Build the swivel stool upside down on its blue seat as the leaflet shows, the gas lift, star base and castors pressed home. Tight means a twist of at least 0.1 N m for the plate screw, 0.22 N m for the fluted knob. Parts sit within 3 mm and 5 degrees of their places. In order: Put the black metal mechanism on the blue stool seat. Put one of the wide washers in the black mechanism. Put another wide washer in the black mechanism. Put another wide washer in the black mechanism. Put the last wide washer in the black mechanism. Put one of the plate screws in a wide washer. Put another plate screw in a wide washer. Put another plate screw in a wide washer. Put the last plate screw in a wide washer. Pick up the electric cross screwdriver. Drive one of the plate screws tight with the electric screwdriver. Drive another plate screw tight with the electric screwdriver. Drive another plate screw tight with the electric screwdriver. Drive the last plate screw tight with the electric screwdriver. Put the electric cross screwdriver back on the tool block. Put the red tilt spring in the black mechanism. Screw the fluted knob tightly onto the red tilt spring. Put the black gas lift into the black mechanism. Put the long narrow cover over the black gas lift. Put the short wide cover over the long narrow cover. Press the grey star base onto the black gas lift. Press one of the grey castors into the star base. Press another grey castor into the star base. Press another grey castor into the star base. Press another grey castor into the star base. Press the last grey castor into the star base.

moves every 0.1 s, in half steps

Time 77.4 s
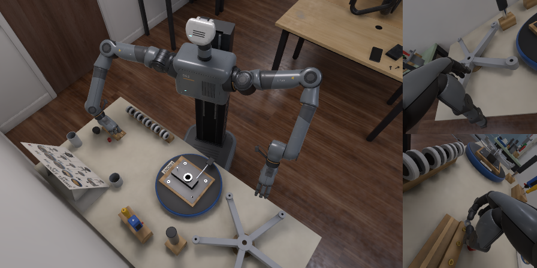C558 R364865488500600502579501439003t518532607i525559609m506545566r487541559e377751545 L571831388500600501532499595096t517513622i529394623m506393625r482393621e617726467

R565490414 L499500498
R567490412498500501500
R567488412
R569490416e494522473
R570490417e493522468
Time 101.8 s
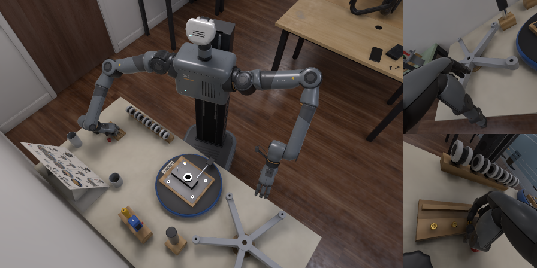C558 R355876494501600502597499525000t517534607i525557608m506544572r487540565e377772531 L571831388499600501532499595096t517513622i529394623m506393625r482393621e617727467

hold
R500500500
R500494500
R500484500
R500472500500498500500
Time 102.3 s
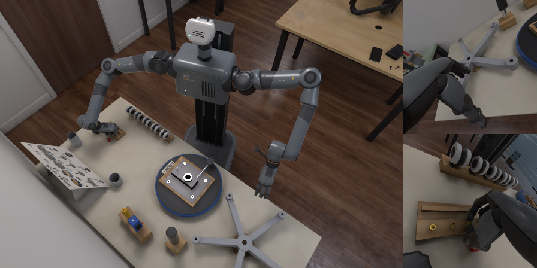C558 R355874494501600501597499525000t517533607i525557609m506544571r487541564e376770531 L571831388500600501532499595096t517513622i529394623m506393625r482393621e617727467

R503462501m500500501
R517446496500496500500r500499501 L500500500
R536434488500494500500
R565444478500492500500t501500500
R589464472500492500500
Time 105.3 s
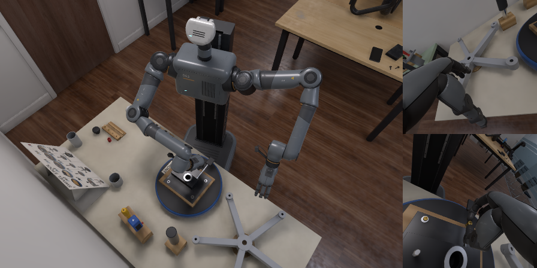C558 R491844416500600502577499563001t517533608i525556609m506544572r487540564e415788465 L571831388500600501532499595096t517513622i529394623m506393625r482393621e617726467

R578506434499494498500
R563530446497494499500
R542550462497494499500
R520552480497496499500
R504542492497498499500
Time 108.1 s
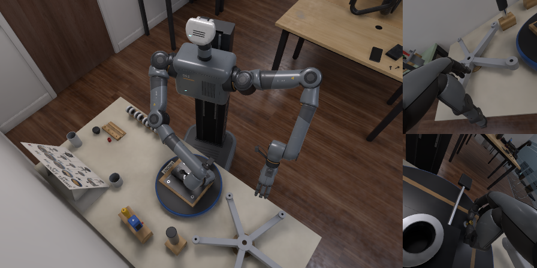C558 R502862406500600501574500567001t517533608i525556609m506544572r487540564e443788457 L571831388499600501532499595096t517513622i529394623m506393625r482393621e617726467

hold
hold
R501492502
R501484502
R498482501e487490494
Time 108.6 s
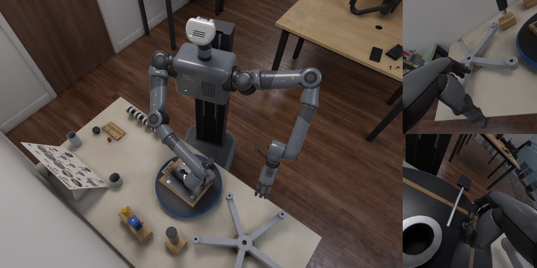C558 R503861406500600501574500567001t517533608i525556609m506544572r487540564e442788457 L571831388499600501532499595096t517513622i529394623m506393625r482393621e617727467

R498484501
R500490500
hold
hold
hold
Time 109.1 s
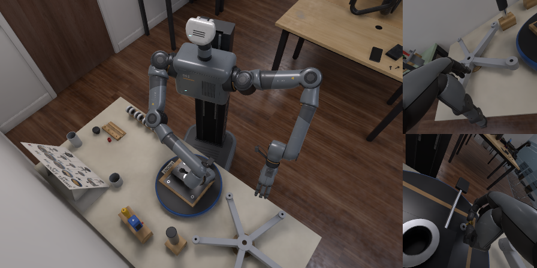C558 R503858406500600501574500567001t517533608i525556609m506544572r487540564e441787456 L571831388499600501532499595096t517513622i529394623m506393625r482393621e617726467

R500506500
R500512500
R500514500
R499510498
R497506499
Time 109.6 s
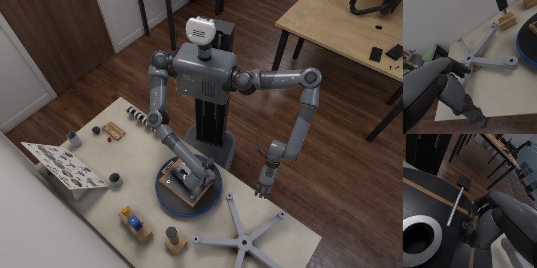C558 R502861406500600501574500567001t517533608i525556609m506544572r487540564e442787456 L571831388499600501532499595096t517513622i529394623m506393625r482393621e617726467

hold
hold
hold
R501502502
R503504501
R503504501
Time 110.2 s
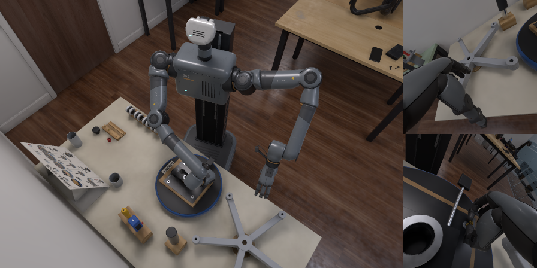C558 R503862406500600501574500567001t517533608i525556609m506544572r487540564e443787457 L571831388499600501532499595096t517513622i529394623m506393625r482393621e617726467

R503504501
R500504500
R497504499
hold
hold
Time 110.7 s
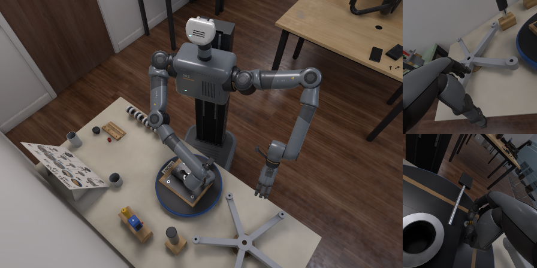C558 R503863406500600501574500567001t517533608i525556609m506544572r487540564e443787457 L571831388499600501532499595096t517513622i529394623m506393625r482393621e617726467

hold
R501504502
R501506502
R498508501
R498508501
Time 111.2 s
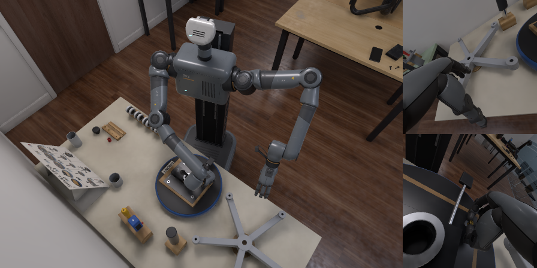C558 R503864406500600501574500567000t517533607i525556609m506544572r487540564e444788457 L571831388499600501532499595096t517513622i529394623m506393625r482393621e617726467

hold
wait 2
Ri500500501
Rt500499500i500501500
R500506500t500498500i500502500
Rt500497500i500503500
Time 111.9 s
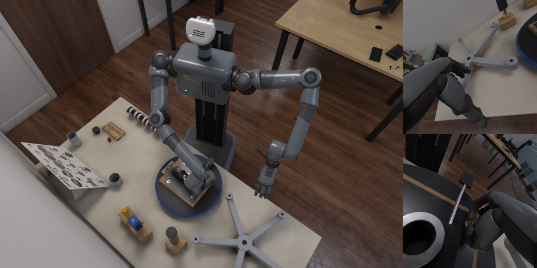C558 R503864406500600501574500567001t518533606i525557608m506544572r487540564e444788457 L571831388499600501532499595096t517513622i529394623m506393625r482393621e617726467

Rt500496501i500504501
Rt500496501i501504501
Rt500496501
Rt499496502
hold
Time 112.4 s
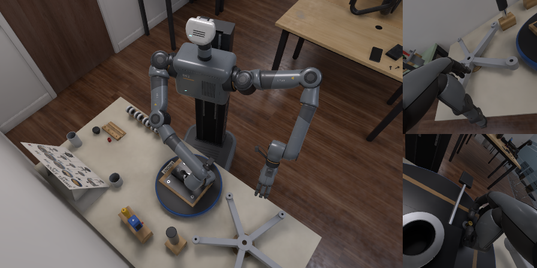C558 R503864406500600501574500567006t518530606i525561609m506544572r487540564e444788457 L571831388499600501532499595096t517513622i529394623m506393625r482393621e617726467

Rt499497502
R496504501
hold
hold
R497504499t500497502
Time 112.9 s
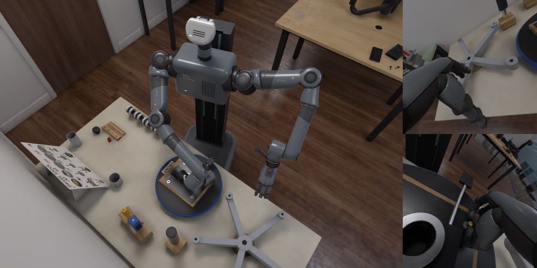C558 R503864406500600500574500567007t517529606i525561609m506544572r487540564e444788457 L571831388499600501532499595096t517513622i529394623m506393625r482393621e617726467

hold
hold
R497490499t500498503
R497472499
R499446498500502500500t500501500i500501500m500500501
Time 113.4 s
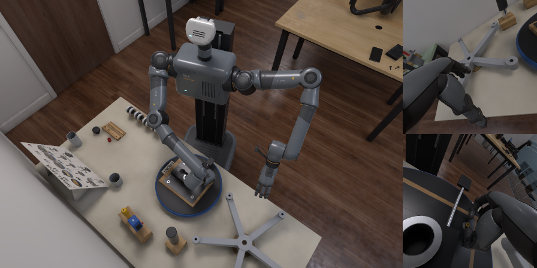C558 R503860406500600501574500567009t517527609i525561609m506544572r487540564e442787457 L571831388499600501532499595096t517513622i529394623m506393625r482393621e617726467

R495426503500506500500t500503498m500500502r500500501
R476422521502508499500i500501500r500500502
R453432541502510499500t500502499e402500522
R432458557500510500500m500500501e390506540
R420480568502510499500
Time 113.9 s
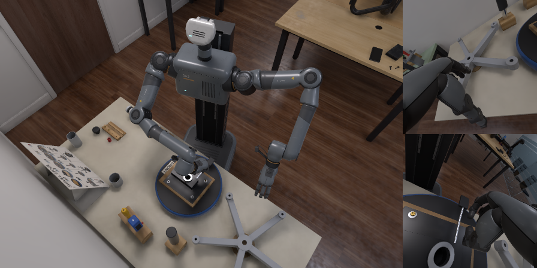C558 R491843415500600500579500561007t517530607i525562609m506544574r487540566e420787462 L571831388499600501532499595096t517513622i529394623m506393625r482393621e617727467

R418494571503510501500
R419502573503510501500
R419506573502510499500
R416506573502510499500
R418506571503510501500
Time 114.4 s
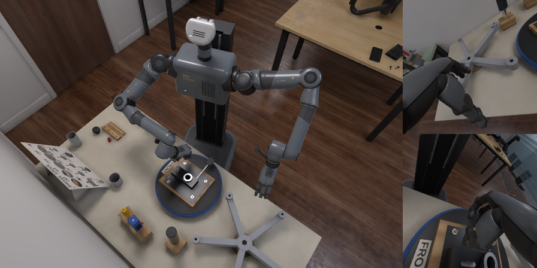C558 R469843435500600500585500553007t517530607i525562609m506544575r487540566e396789483 L571831388499600501532499595096t517513622i529394623m506393625r482393621e617727467

R417506570503510501500
R416508568503510501500e440468590
R414508566503510501500
R414506562501510502500
R411506561500510500500
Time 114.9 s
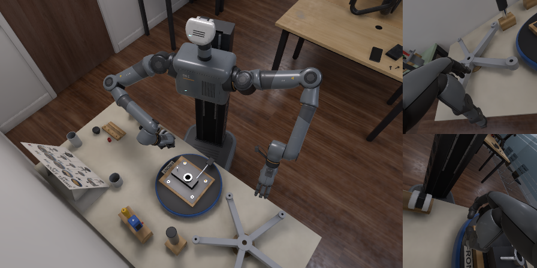C558 R446845454500600501590500544007t517530607i525562609m506544575r487540566e380780509 L571831388499600501532499595096t517513622i529394623m506393625r482393621e617726467

R410506560502510499500
R409506558503510501500
R407504555501510502500
R404504551501510502500
R405506549500510500500
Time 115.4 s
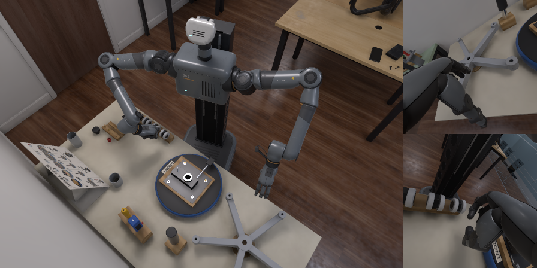C558 R420846470500600501594499535007t517530607i525562609m506544575r487540566e375761531 L571831388499600501532499595096t517513622i529394623m506393625r482393621e617726467

R403506545500510500500
R402506544503510501500
R401506542503510501500
R401506539500510500500
R400506538500510500500
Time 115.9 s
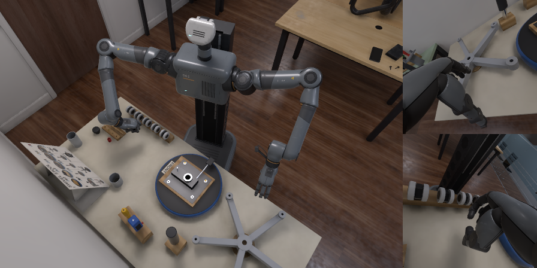C558 R393847482501600501597499525007t517530607i525562609m506544575r487540566e376745539 L571831388499600501532499595096t517513622i529394623m506393625r482393621e617726467

R397506537501510502500
R397506537501510502500
R399506536501510502500
R401508535502510499500e498512497
R401514535502510499500e496526493
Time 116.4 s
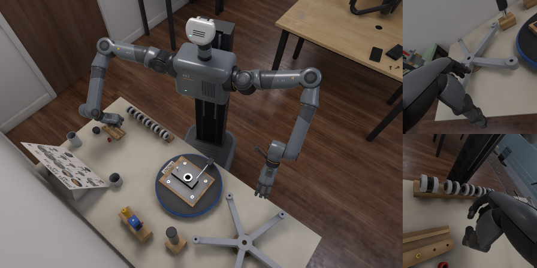C558 R365849492501600502599498515007t517530607i525562609m506544575r487540566e376744540 L571831388499600501532499595096t517513622i529394623m506393625r482393621e617726467

R401522532501508502500
R412542530501510502500
R428560526501510502500
R462576515501508502500
R489580505499508503500 L500500500
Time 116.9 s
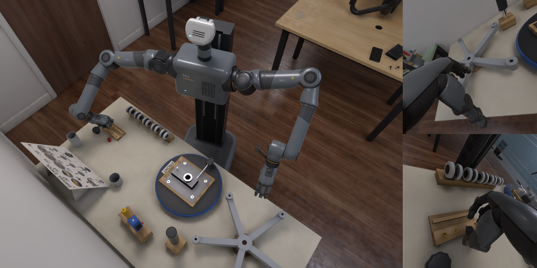C558 R347864499502600502600498507007t517530607i525562609m506544575r487540566e376761536 L571831388500600501532499595096t517513622i529394623m506393625r482393621e617727467

R500564500
R501540497
R501520497
hold
R500500500
hold
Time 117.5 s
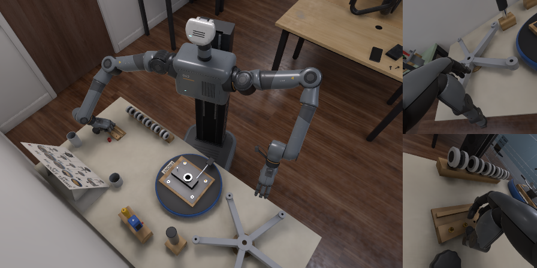C558 R347872499500600502600499505007t517530607i525562609m506544575r487540566e377769534 L571831388500600501532499595096t517513622i529394623m506393625r482393621e617727467

hold
R501506502
R501514502
R501518502
R500516500
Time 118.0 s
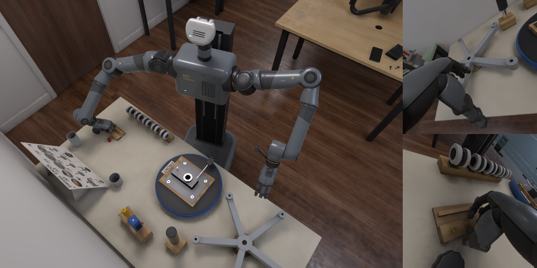C558 R348875499500600502600499505007t517530607i525562609m506544575r487540566e377771533 L571831388500600501532499595096t517513622i529394623m506393625r482393621e617727467

R500512500502502499500
R502510499
R501506502500500500500
hold
hold
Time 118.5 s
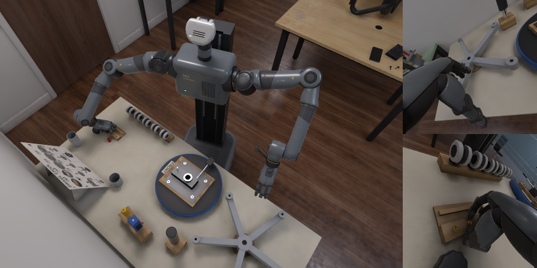C558 R348876499501600502600499505007t517530607i525562609m506544575r487540566e377773532 L571831388499600501532499595096t517513622i529394623m506393625r482393621e617727467

R500502500
Rt500502500i500498500
Rt500504500i500495500
hold
Rt500503500i500495500
Rt500502500i500495500
Rt500498500i500500501
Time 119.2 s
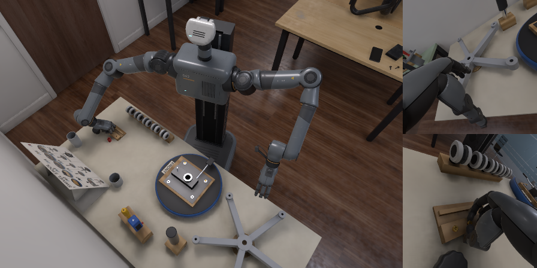C558 R348876499501600502600499505000t517533607i525556609m506544575r487540566e377773532 L571831388499600501532499595096t517513622i529394623m506393625r482393621e617727467

Rt500499500i500500499m500500499r500500499
Rm500500498r500500498
Rt500502500i500498500m500500497
Ri500498500r500500498
Rm500500498
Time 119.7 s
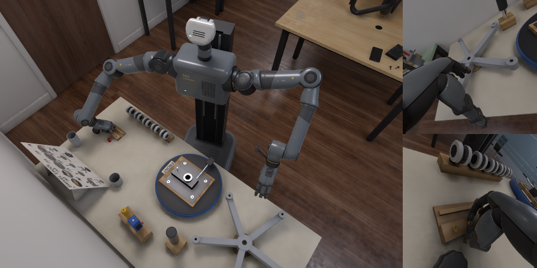C558 R348876499501600502600499505001t517533607i525556609m506544572r487540564e377773532 L571831388499600501532499595096t517513622i529394623m506393625r482393621e617727467

R500500500
R500492500
R500482500t500501500
R498470501500502500500i500499500m500500501e494468506
R505462497e492466510
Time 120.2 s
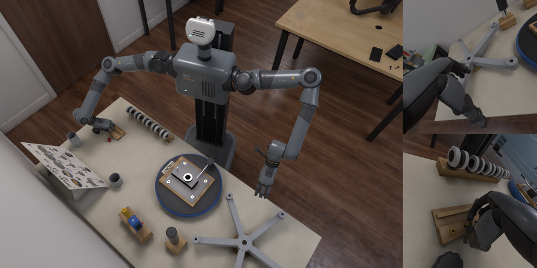C558 R348871499501600502600499504001t517533607i525556609m506544571r487540564e377769533 L571831388499600501532499595096t517513622i529394623m506393625r482393621e617726467

R527460475500506500500r500500501e494460516
R554464452500510500500e494456513
R571468436500510500500
R578478429499510498500
R581482427499512498500m500500501
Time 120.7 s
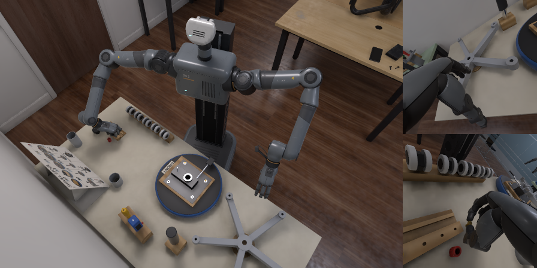C558 R364864484501600502600499495001t517533607i525556609m506544572r487540564e375760536 L571831388499600501532499595096t517513622i529394623m506393625r482393621e617726467

R581484427499512498500
R579484428497512499500
R579486428498512501500
R579486428500510500500
R579486428499510498500
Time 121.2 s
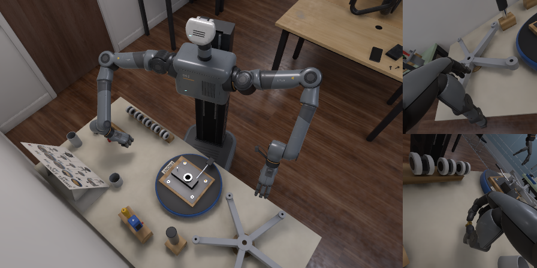C558 R386860463500600502599500485001t517533607i525556609m506544573r487540564e375761533 L571831388500600501532499595096t517513622i529394623m506393625r482393621e617726467

R579486428499512498500e499516477
R581484430500512500500e499516469
R581484430498512501500e501524466
R581486427497512499500e503530462
R579486428499510498500e505530456
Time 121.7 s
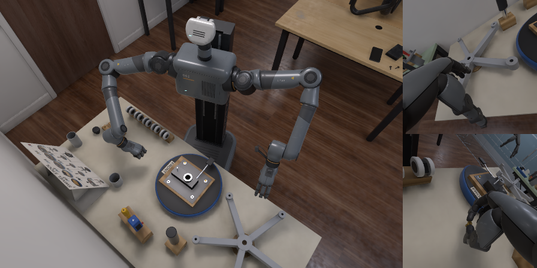C558 R408856443500600501596500474001t517533607i525556609m506544573r487540564e375767525 L571831388500600501532499595096t517513622i529394623m506393625r482393621e617726467

R579484428500510500500
R581484430498512501500
R581484430497512499500
R581486430499512498500
R579486428500512500500
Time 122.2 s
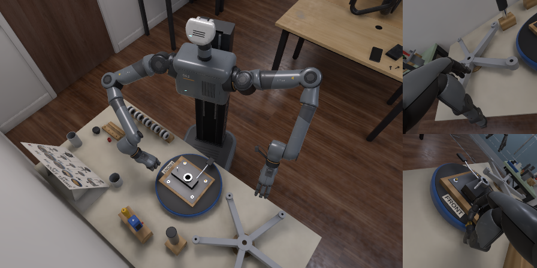C558 R430852423500600502593500464001t517533607i525556609m506544573r487540564e379776510 L571831388500600501532499595096t517513622i529394623m506393625r482393621e617727467

R581488427498512501500
R579490428498510501500
R577496432499510498500
R568508440499510498500e539522440
R539522465498508501500
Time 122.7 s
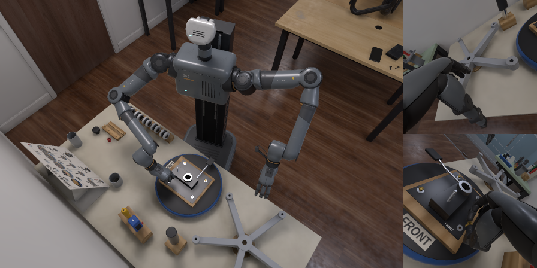C558 R450852404500600502589501455001t517533607i525556609m506544573r487540564e388784491 L571831388499600501532499595096t517513622i529394623m506393625r482393621e617726467

R511532488
R498532501497502499500
R497524502
R498514501
hold
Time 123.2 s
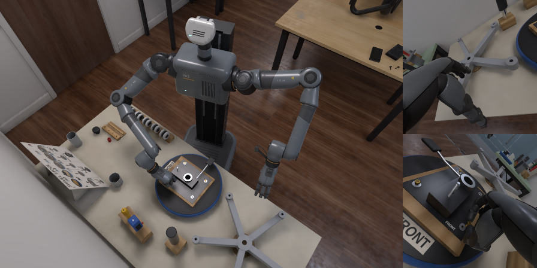C558 R450858404500600501589500454001t517533607i525556609m506544573r487540564e391787490 L571831388500600501532499595096t517513622i529394623m506393625r482393621e617726467

hold
hold
R501506504
R501512504
R502512503
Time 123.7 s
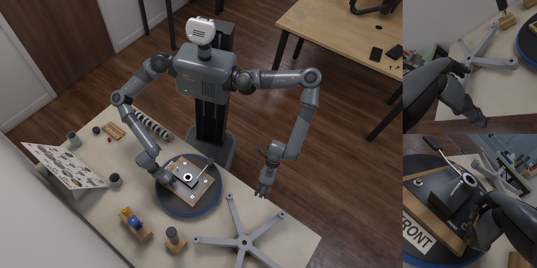C558 R450860405500600500589500454001t517533607i525556609m506544573r487540564e391788490 L571831388500600501532499595096t517513622i529394623m506393625r482393621e617726467

R501510502
hold
R500502500
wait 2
R499500498
R501502497
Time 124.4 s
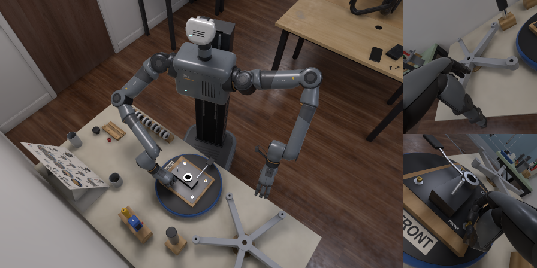C558 R450861405500600501589500454001t517533607i525556609m506544573r487540564e391789490 L571831388499600501532499595096t517513622i529394623m506393625r482393621e617726467

R501504497
R501504497
R501504497
R500504500
R500502500
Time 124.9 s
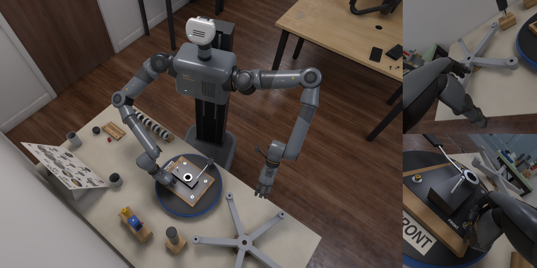C558 R450862404500600501589500454001t517533607i525556609m506544573r487540564e392789489 L571831388500600501532499595096t517513622i529394623m506393625r482393621e617726467

hold
hold
R500504500
R503508501
R503508501
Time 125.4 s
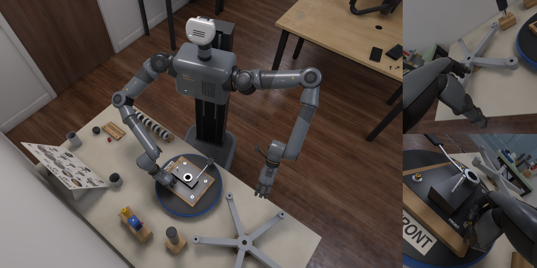C558 R450863404500600501589500454001t517532608i525556609m506544573r487540564e392789489 L571831388500600501532499595096t517513622i529394623m506393625r482393621e617726467

R500506500
hold
R503504501t500501500
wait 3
R502502499t501501500i500502500r500500501
Rt501499500i501505500m500500501r500500502
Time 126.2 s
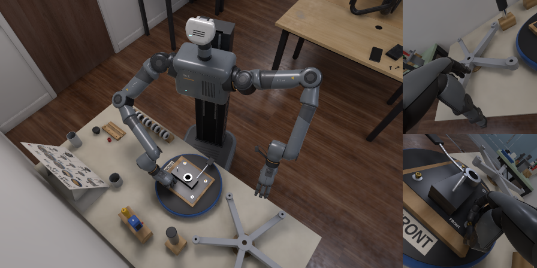C558 R450864404500600500589500454001t517532607i525555609m506544573r487540565e393790489 L571831388500600501532499595096t517513622i529394623m506393625r482393621e617726467

Rt501498500i501507500m500500502
hold
hold
Rt500499501
R498502501
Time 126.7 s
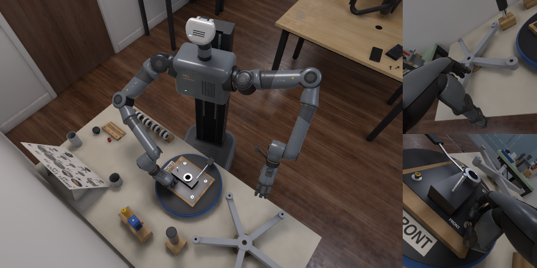C558 R451864404500600500589500454007t517530607i525562609m506544575r487540566e393790489 L571831388499600501532499595096t517513622i529394623m506393625r482393621e617726467

hold
hold
hold
R498488501t500500501
R497474502
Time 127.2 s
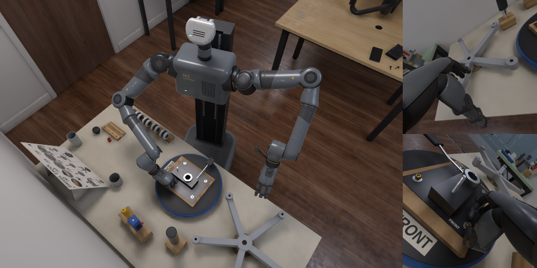C558 R450862404500600501589500454007t517530608i525563609m506544575r487540566e392789489 L571831388500600501532499595096t517513622i529394623m506393625r482393621e617726467

R486460512
R472456526500502500500
R447472547
R428490562502502499500
R421500569
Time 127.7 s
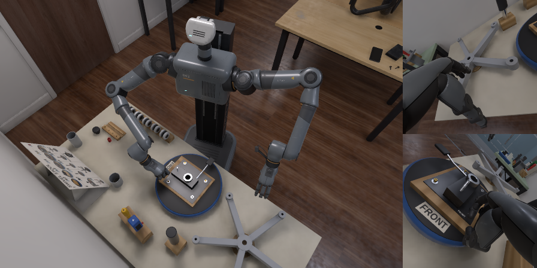C558 R438855415500600501588500452007t517530608i525563609m506544575r487540566e384783501 L571831388499600501532499595096t517513622i529394623m506393625r482393621e617726467

R419504570e463458570
R419506570501502502500
R421506569
R423506568502502499500
R421508569 L501500502
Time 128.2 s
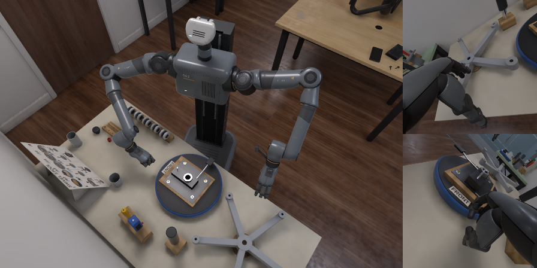C558 R416856435500600501587500451007t517530608i525563609m506544575r487540566e376771520 L571831388499600501532499595096t517513622i529394623m506393625r482393621e617727467

R421508569
R421506569501502502500
R421506569
R421506569502502499500
R419508570502502499500e501456531 L499500498
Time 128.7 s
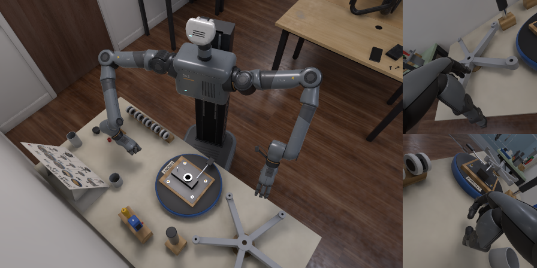C558 R395858455501600501586500449007t517530608i525563609m506544575r487540566e375759534 L571831388499600501532499595096t517513622i529394623m506393625r482393621e617726467

R421508569
R421506569501502502500
R421506569
R421506569502502499500
R421508569502502499500
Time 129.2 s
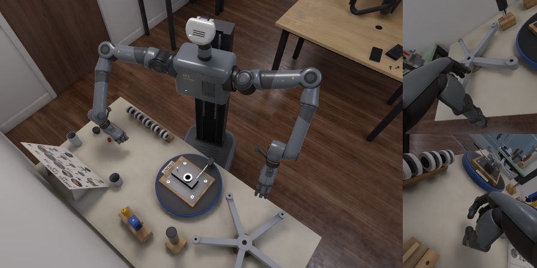C558 R373859474501600501585500447007t517530608i525563609m506544575r487540566e376751540 L571831388499600501532499595096t517513622i529394623m506393625r482393621e617726467

R419508570
R421506569500502500500
R422508571
R421508569503502501500e498514501
R421510569503502501500
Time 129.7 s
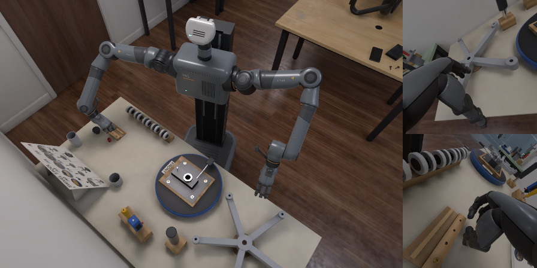C558 R354861492501600502584500446007t517530608i525563609m506544575r487540566e377752543 L571831388499600501532499595096t517513622i529394623m506393625r482393621e617726467

R423516565
R443532555
R459542537501502502500
R481542518
R495534503
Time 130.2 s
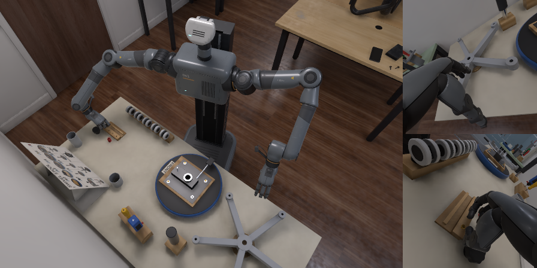C558 R340870505501600502583500445007t517530608i525563609m506544575r487540566e377764541 L571831388500600501532499595096t517513622i529394623m506393625r482393621e617726467

R501518497 L503500501
hold
R500500500500500500500
R499500503 L497500499
L497500499
